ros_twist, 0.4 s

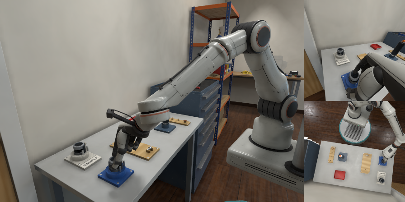R 464 569 889, 23 33 -91, 82 -58 -1, 38, tips 21 25 177, 22 107 178, 9 61 105, -14 57 94, -31 56 84. Base. Camera -38 898 1282, 66 -70 -28, -73 -68 -1

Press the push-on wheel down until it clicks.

twist: {linear: {x: -0.004, y: 0.001, z: -0.016}, angular: {x: -0.02, y: 0.01, z: -0.01}}
gripper: {position: 0.038}
thumb: {thumb_x: 0.000, thumb_y: 0.000, thumb_z: 0.000}
index: {index_x: 0.000, index_y: 0.000, index_z: 0.000}
middle: {middle_x: 0.000, middle_y: 0.000, middle_z: 0.000}
ring: {ring_x: 0.000, ring_y: 0.000, ring_z: 0.000}
little: {little_x: 0.000, little_y: 0.000, little_z: 0.000}
cmd_vel: {linear: {x: 0.000, y: 0.000}, angular: {z: 0.000}}
